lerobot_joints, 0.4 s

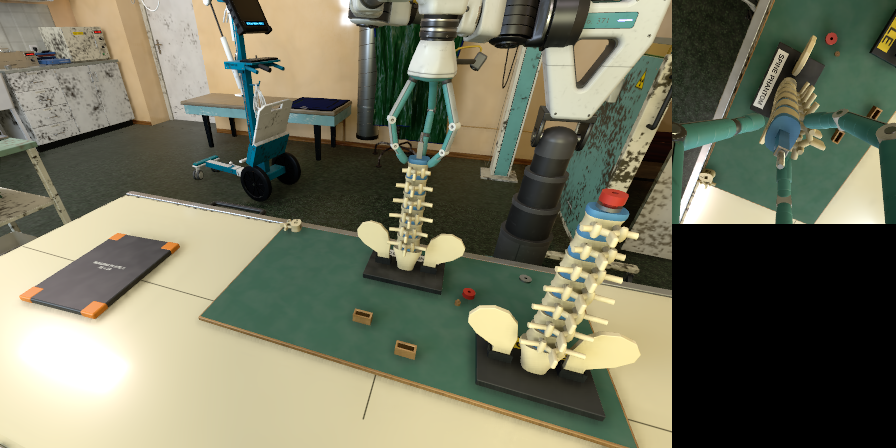R joints 108 66 -101 94 -84 94 -148, 505 -356 1029, -1 -2 -100, 100 -6 -1, 45, tips 0 -28 199, 25 14 199, -25 15 200. Torso joints 370. Base. Camera 1148 -297 1253, -80 -30 -52, -34 94 -1
{"j1.pos": 107.5, "j2.pos": 65.9, "j3.pos": -101.4, "j4.pos": 94.4, "j5.pos": -84.4, "j6.pos": 94.0, "j7.pos": -148.5, "grip.pos": 26, "thumb_x.pos": 0.0, "thumb_y.pos": -28.4, "thumb_z.pos": 199.3, "index_x.pos": 25.0, "index_y.pos": 14.3, "index_z.pos": 198.9, "middle_x.pos": -25.2, "middle_y.pos": 14.6, "middle_z.pos": 199.6, "t1.pos": 370.2, "forward.pos": 0.0, "left.pos": 0.0, "turn_left.pos": 0.0}

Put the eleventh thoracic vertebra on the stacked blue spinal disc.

{"j1.pos": 109.7, "j2.pos": 68.4, "j3.pos": -100.5, "j4.pos": 90.7, "j5.pos": -84.7, "j6.pos": 97.6, "j7.pos": -143.1, "grip.pos": 26, "thumb_x.pos": 0.0, "thumb_y.pos": -28.5, "thumb_z.pos": 199.2, "index_x.pos": 25.1, "index_y.pos": 14.3, "index_z.pos": 198.9, "middle_x.pos": -25.6, "middle_y.pos": 14.7, "middle_z.pos": 199.5, "t1.pos": 370.2, "forward.pos": 0.0, "left.pos": 0.2, "turn_left.pos": 0.0}
